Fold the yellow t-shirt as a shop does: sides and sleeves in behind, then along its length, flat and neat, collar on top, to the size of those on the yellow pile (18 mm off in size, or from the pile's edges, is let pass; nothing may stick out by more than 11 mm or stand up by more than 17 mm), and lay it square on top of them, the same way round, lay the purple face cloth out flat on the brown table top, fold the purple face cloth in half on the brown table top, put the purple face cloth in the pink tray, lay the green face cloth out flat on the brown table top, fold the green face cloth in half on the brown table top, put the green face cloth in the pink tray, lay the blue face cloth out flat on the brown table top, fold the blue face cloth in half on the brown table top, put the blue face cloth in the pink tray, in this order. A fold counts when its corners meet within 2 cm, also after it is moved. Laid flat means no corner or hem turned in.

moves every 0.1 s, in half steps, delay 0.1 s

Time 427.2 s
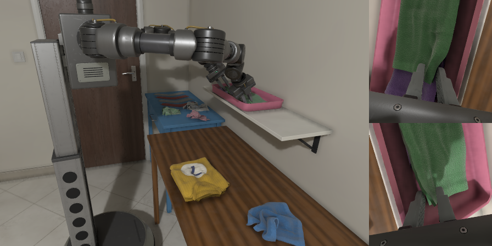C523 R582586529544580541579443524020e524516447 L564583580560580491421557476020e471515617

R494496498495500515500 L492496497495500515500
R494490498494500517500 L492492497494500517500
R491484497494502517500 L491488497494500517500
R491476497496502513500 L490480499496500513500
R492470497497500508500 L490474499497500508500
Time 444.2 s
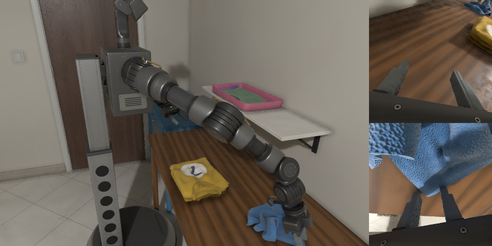C523 R608672403533594489560488579032e536569421 L501642599568550447439501421070e413591684

R502508501
R503506499
R503504499
hold
hold
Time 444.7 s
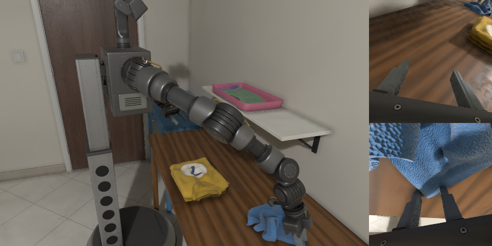C523 R608673403533594489560488579032e536570423 L500642599569550447439501421070e413591684

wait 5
R503504499500500500497
R504504501
R505504504
R506504506500500500497
R508502507
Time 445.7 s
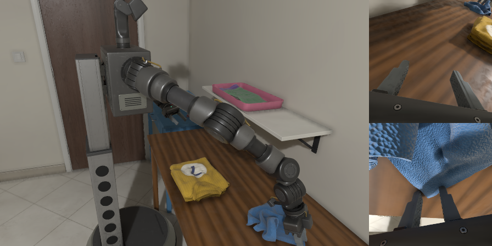C523 R608674403532594489560489579026e537571423 L500642599569550447438501421070e413591683

R508502507501500498497
R506502506
R504502506500500500497
hold
R503504503500500500497
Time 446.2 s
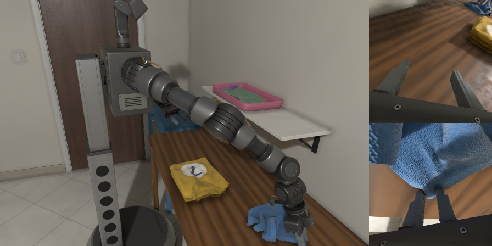C523 R610674405533594489560489579021e537571424 L500642599569550447439501421070e413591684

hold
R500504500500500500497
hold
R499504497500500500497
hold
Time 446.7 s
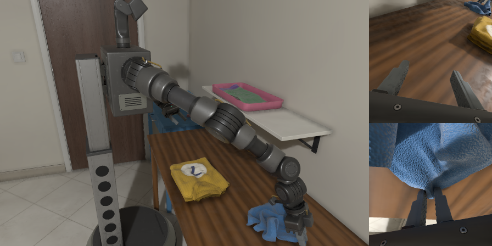C523 R610674405533594489560488579012e538571425 L500642599569550447439501421070e413591683

R499506497500500500497
hold
R499506496499500502497
hold
hold
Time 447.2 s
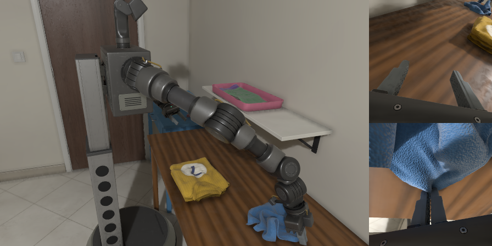C523 R610674405533594489560488579004e537571425 L500642599569550447439501421070e413591683

hold
R499506497500500500497
hold
R497504497
R497502495499500502504
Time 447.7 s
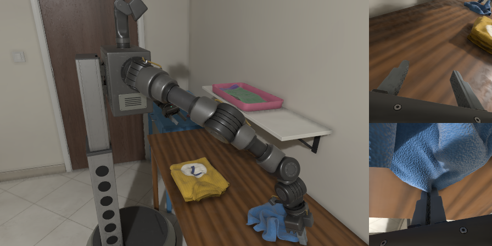C523 R610674405534594490559487579004e537571425 L500642599569550447438501421070e413591683

R499496496
R499488497
R498474499
R498458499
R495446503502502501500
